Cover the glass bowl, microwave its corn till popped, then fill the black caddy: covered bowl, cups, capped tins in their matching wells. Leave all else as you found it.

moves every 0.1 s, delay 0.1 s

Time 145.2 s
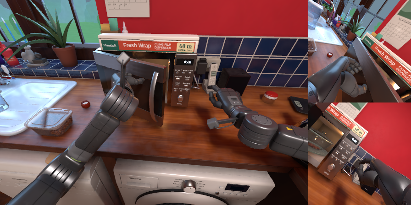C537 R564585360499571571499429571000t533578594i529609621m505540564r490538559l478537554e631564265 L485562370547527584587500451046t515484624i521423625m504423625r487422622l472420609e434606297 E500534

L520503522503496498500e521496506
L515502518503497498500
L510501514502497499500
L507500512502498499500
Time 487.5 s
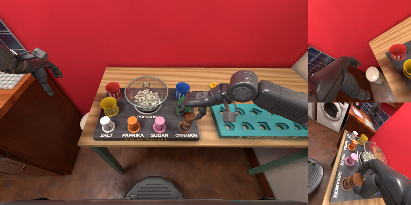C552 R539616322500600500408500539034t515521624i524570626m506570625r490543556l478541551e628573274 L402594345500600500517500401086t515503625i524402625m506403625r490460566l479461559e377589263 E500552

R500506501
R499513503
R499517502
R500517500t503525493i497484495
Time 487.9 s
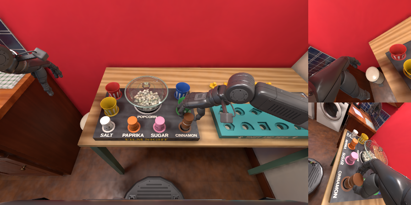C552 R538621323500600500408500539034t515521624i524570626m506570625r490543556l478541551e627575274 L402594345500600500517500401086t515503625i524402625m506403625r490460566l479461559e377589263 E500552

R501516499
R501513499
R501507499
hold
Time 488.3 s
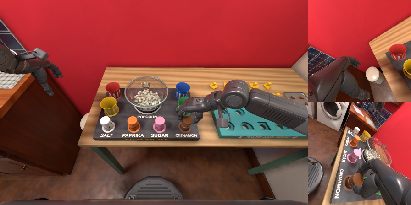C552 R538627323500600500408500539034t515521624i523570625m506570625r490543556l478541551e627577274 L402594345500600500517500401086t515503625i524402625m506403625r490460566l479461559e377589263 E500552

hold
R500499500
Rt502519496i499489497m501491497 L500498500t500498500i500504500m500503500
Rt500507499i500496499m500497499 L500493502501498497500t500492500i500510500m500508500
Rt500499500i500501500m500501500 L500487504503497493500t500489500i500512500m500512500
Rt500499500 L499479507505495489500t500490500i500506500m500510500
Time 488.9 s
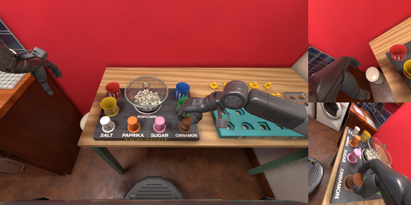C552 R538627323500600500408500539036t515520624i523571625m506570625r490543556l478541551e627577274 L402592346503600501519500402075t515499625i524409625m506408625r490460566l479461559e378589264 E500552

R501498499t500499500i499502500m500502500 L498474509506493486500t500496500i500504500m500505500
R501488499t500498500i499502500m500502500 L498471511507492485500t500501500m501500500
R502476500t500495500i500506500m500507500r500499501l500499501 L499471511507492484500t500493500i499507500m500504499r500500499l500500499
R508466502500505500500t500490500i501511500m500511500r500500503l501497503 L499471511507492484500t500499500i500501500m500501500r500501500l500500501
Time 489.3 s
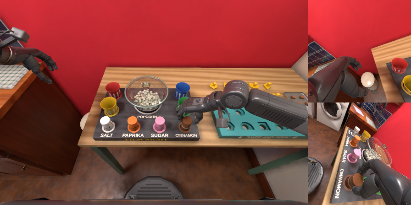C552 R539622323500600500408500539043t515517624i522575626m506574626r490543556l478541551e627575274 L402580351525596512530504405062t515492625i524416625m506415625r490460566l479461559e380589268 E500552

R516463505500510500500t500492500m500510500r500499504l500499504e509480493 L499471511507492484500t500494500i500503501m500504500r500500499l501500500
R524469507500514500500r501497505l501499503 L499471511507492485500t500502499i500498500m500499500r500500501l500500501
R529478509500517500500t500499500r500498506l501500506 L499471511507492485500t500501500m500499500
R532484510500519500500r500500504 L499472510507492485500
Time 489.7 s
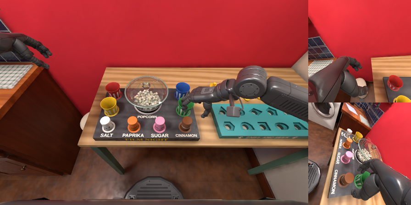C552 R546610325500600500415500553060t515509624i523584626m506584626r490541561l478539554e632568269 L402570356542588523541505409057t515489624i524417625m506417625r490460566l479461560e382588273 E500552

R532484511500519500500r500501503 L499472510507492484500i500499500
R532484510500519500500r500500502 L499472511507493484500
R532483510500519500500l500500501 L499472511507492484500
R532483511500519500500 L500473510507492485500
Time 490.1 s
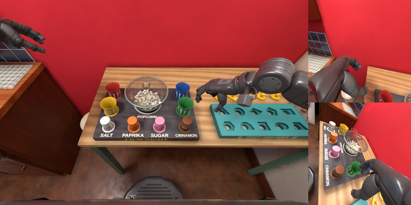C552 R560603330500600500435500576060t515509625i523584626m506584626r490541565l479539559e635563261 L402556362559571539553503415060t515490625i524416625m506416625r490460566l478461560e385588278 E500552

R531484511500519499500 L500476509506493487500
R531484510500519499500 L500481507505495490500
R531484510500519500500 L500486505504496492500
R530484510500519500500 L500493502
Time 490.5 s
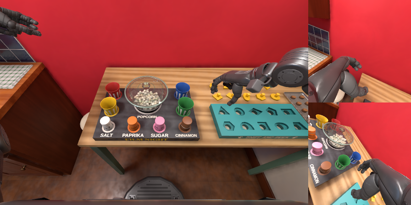C552 R573597335500600500459500591060t515509625i523584626m506584626r490540566l479539560e637560256 L402548366565558548560500420060t515490625i524416625m506416625r490460566l478461560e388588282 E500552

R529485510501519500500
R527486509501518501500
R526487509501518502500
R524488509502519503500
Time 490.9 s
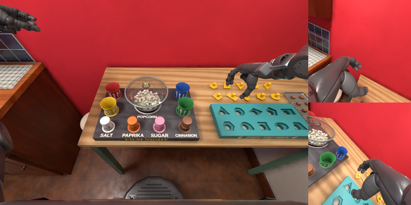C552 R584592339498600500481499598060t515509625i523584626m506584626r490540566l479539560e638558254 L402547366566557549560500420060t515490625i524416625m506416625r490460566l478461560e388588282 E500552

R521490509502518503500
R518492508503518504500
R516492507503518505500
R513494506504517506500
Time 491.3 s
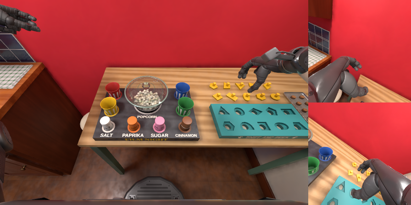C552 R592588343493600505508496600060t515509625i523584626m506584626r490540566l479539560e638557252 L402547366566557549560500420060t515490625i524416625m506416625r490460566l478461560e388588282 E500552

R511495506505517506500
R508497506505517506500
R506499505506516507500
R502501504507515508500
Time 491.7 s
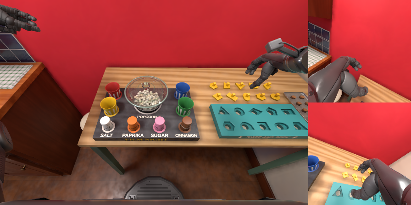C552 R596586346487598514533491594060t515509625i523584626m506584626r490540566l479539560e638557251 L402547366566557549560500420060t515490625i524416625m506416625r490460566l478461560e388588282 E500552

R500502504507516509500
R498503503507515509500
R496504503508514509500
R494505502509514509500
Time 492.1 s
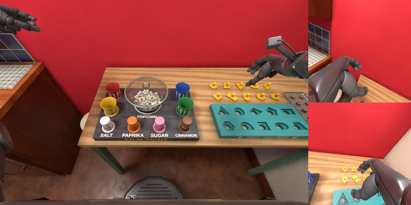C552 R596588348479594528554487584060t515509625i523584626m506584626r490540566l479539560e638558250 L402547366566557549560500420060t515490625i524416625m506416625r490460566l478461560e388588282 E500552

R492506502509514510500
R492506502509514510500
R492506502509514510500
R492507502509514510500
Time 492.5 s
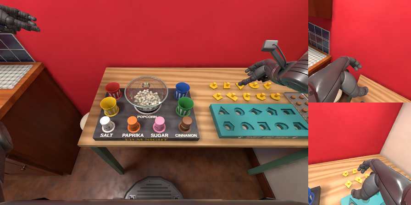C552 R593590350474586544571486569060t515509625i523584626m506584626r490540566l479539560e638560251 L402547366566557549560500420060t515490625i524416625m506416625r490460566l478461560e388588282 E500552

R493507502509514510500e498506508
R492506502509513510500e497506510
R492505503509514510500e496510513
R491507502509514510500e495512515
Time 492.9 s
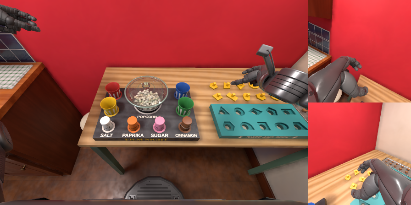C552 R589592352472575560585489552060t515509625i523584626m506584626r490540566l479539560e637563255 L402547366566557549560500420060t515490625i524416625m506416625r490460566l478461560e388588282 E500552

R492507502509514509500e494514516
R492506503509513509500
R492506502508512509500
R494505501506509507500
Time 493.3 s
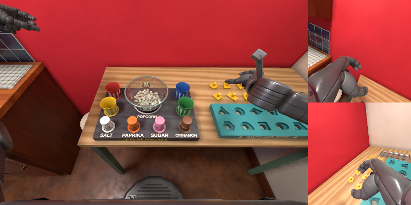C552 R586595354476563574594496534060t515509625i523584626m506584626r490540566l479539560e634569262 L402547366566557549560500420060t515490625i524416625m506416625r490460566l478461560e388587282 E500552

R496503501504506504500
R499501500502504502500
hold
hold
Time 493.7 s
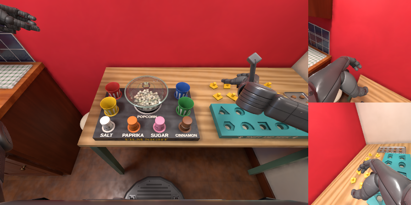C552 R585596355479557579597500525060t515509625i523584626m506584626r490540566l479539560e633571264 L402547366566557549560500420060t515490625i524416625m506416625r490460566l478461560e388587282 E500552

hold
E500492
E500470
E500445
E500431
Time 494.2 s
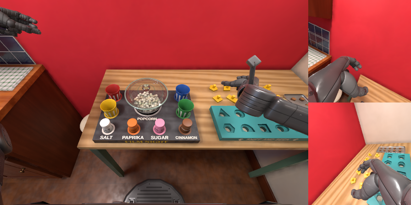C548 R585597354479557579597500525060t515509625i523584626m506584626r490540566l479539560e633573263 L402548366566557549560500420060t515490625i524416625m506416625r490460566l478461560e388588282 E500548

E500441
hold
hold
hold
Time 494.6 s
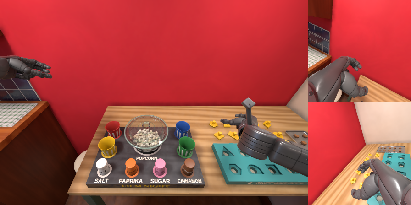C535 R585602352479557579597500526060t515509625i523584626m506584626r490540566l479539560e633577262 L402553364566557549560500420060t515490625i524416625m506416625r490460566l478461560e388593280 E500535

hold
hold
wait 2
B500501500
B499506501
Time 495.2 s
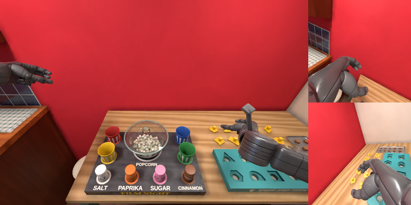C534 R585602352479557579597500526060t515509625i523584626m506584626r490540566l479539560e633578262 L402553364566557549560500420060t515490625i524416625m506416625r490460566l478461560e388594280 E500534

B498512502
B497520502
B496526503
B494532504
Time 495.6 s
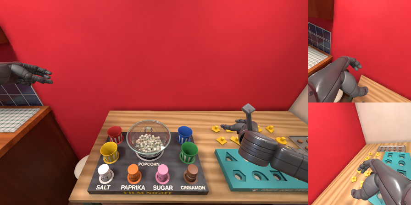C534 R584602352479557579597500526060t515509625i523584626m506584626r490540566l479539560e630578262 L402553364565558549560500420060t515490625i524416625m506416625r490460566l478461560e385594279 E500534

B493538505
B493544505
B492549506
B491553507
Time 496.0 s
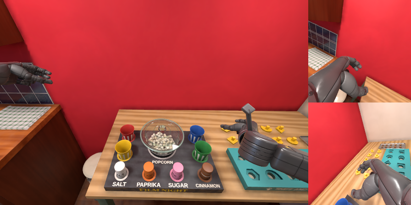C534 R584602352479557579597500526060t515509625i523584626m506584626r490540566l479539560e629578262 L402553364565557549560500420060t515490625i524416625m506416625r490460566l478461560e384594279 E500534

B490557507
B489561508
B489563508
B488566508
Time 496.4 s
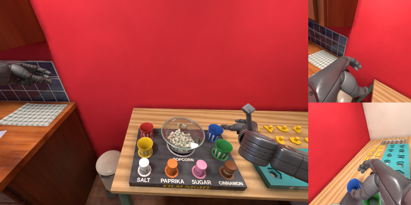C534 R585602352479557579597500526060t515509625i523584626m506584626r490540566l479539560e629578261 L402553364566557549560500420060t515490625i524416625m506416625r490460566l478461560e384593279 E500534

B489567508
B488568509
R499499499 B488568509
B488568508
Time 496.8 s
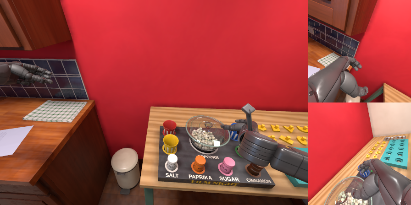C534 R585602352479557579597500526060t515509625i523584626m506584626r490540566l479539560e629578261 L402553364566557549560500420060t515490625i524416625m506416625r490460566l478461560e385594279 E500534

B489568508
R500499499 B489566508
B489563508
B489561508
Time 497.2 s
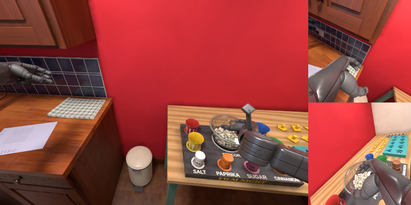C534 R585602352479557579597500526060t515509625i523584626m506584626r490540566l479539560e630578262 L402553364566557549560500420060t515490625i524416625m506416625r490460566l478461560e385594279 E500534

B490556507
B491552507
B492548506
B493543506
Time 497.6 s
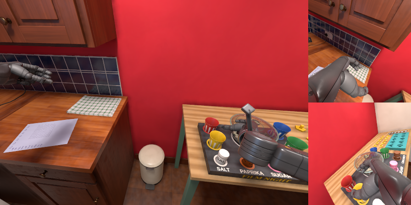C534 R585602352479557579597500526060t515509625i523584626m506584626r490540566l479539560e631578262 L402553364566557549560500420060t515490625i524416625m506416625r490460566l478461560e386593279 E500534

B493537505
B494531504
B496525503
B497519502
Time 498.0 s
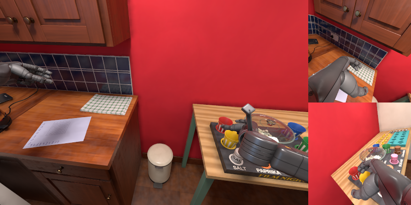C534 R585602352479557579597500526060t515509625i523584626m506584626r490540566l479539560e633578262 L403553364566557549560499420060t515490625i524416625m506416625r490460566l478461560e388593280 E500534

B498511501
B499505501
B502503503
B505505509
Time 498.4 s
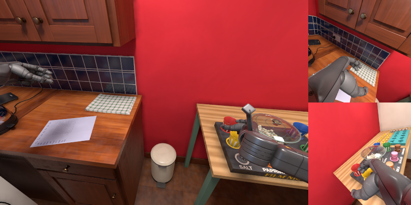C534 R585602352479557579597500525060t515509625i523584626m506584626r490540566l479539560e633578262 L403553364566557549560500420060t515490625i524416625m506416625r490460566l478461560e388594280 E500534

B508509516
B512513524
B515518530
B519522538
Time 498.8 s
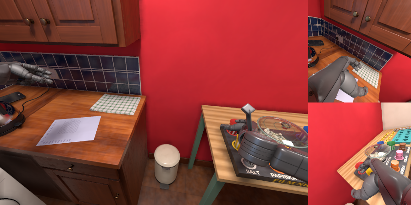C534 R584602352479557579597500526060t515509625i523584626m506584626r490540566l479539560e630578265 L402553364565557549560500420060t515490625i524416625m506416625r490460566l478461560e385594280 E500534

B521525544
B525529551
B527532555
B530536562
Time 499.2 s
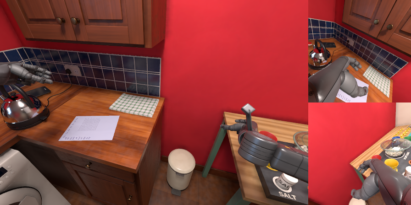C534 R584602352479557579597500526060t515509625i523584626m506584626r490540566l479539560e632578262 L402553364565557549560500420060t515490625i524416625m506416625r490460566l478461560e387594280 E500534

B531539566
B533542571
B535544575
B537547580
